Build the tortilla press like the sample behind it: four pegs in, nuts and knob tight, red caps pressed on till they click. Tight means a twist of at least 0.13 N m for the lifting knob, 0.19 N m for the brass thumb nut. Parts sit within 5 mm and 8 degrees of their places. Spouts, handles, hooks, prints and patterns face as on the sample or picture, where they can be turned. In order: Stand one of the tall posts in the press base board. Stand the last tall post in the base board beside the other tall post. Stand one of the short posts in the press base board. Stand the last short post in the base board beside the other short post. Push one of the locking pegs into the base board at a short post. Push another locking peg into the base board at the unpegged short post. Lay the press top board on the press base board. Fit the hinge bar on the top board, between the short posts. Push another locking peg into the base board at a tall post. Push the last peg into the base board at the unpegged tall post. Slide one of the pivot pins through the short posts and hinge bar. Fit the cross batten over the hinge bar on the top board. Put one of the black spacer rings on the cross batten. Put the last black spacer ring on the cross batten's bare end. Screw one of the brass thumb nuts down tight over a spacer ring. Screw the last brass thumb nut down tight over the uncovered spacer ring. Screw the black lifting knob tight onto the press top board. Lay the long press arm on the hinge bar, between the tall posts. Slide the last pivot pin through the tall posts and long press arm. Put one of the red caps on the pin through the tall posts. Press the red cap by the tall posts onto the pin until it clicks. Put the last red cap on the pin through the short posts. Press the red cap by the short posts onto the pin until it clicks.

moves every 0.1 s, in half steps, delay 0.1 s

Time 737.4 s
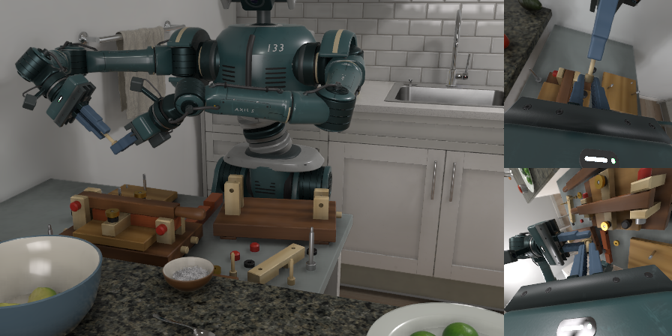C518 R422577545571565475438576521006e378550634 L427585544421556526532500595014e544563542

hold
hold
hold
R500500500500498500522
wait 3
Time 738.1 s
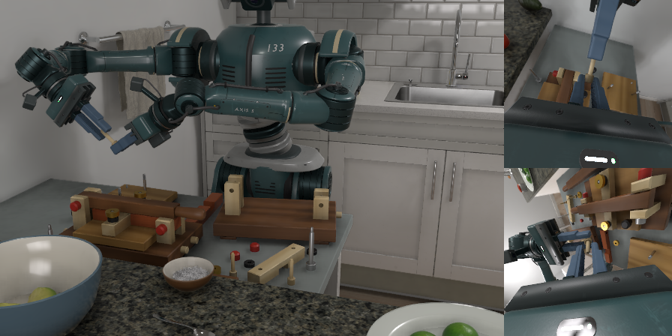C518 R422577545572565476438576520024e378550634 L427585544421556526532500595014e544563542

hold
hold
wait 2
R487488506 L525506493
R477478510 L553514486
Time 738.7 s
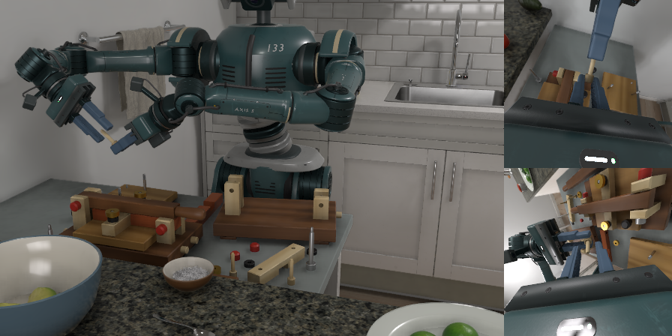C518 R422577546572565476438576520028e378550634 L427585544421556526532500595014e544563542

R497486515495496504500 L584520484500500497500e581508490
R528506519491490507500 L605522488499500493500e598500492
R550526514484480515500 L621524491499498488500e607494497
R560538508479472522500 L627526496498498484500
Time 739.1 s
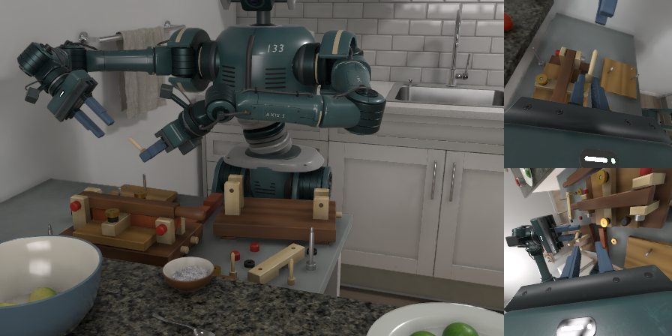C518 R423576549570567476434574514028e378550636 L446589540423559525531500595014e559565540

R561542506474466525500 L628528498498498481500
R557540504473462527500 L630526500495496478500
R554538503475460527500 L631526501494496477500
R552540505477460526500 L631526501494496477500
